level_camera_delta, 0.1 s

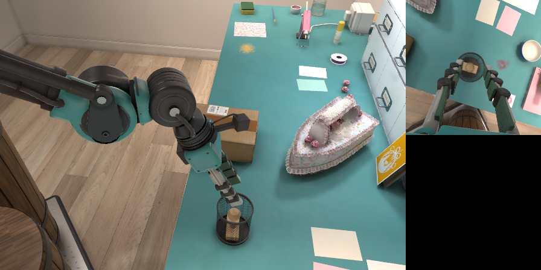R 61 537 411, 44 90 -1, -2 0 -100, 42. Camera 708, 0 69 73, 100 0 0

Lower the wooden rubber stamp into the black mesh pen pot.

R484474496500500487535
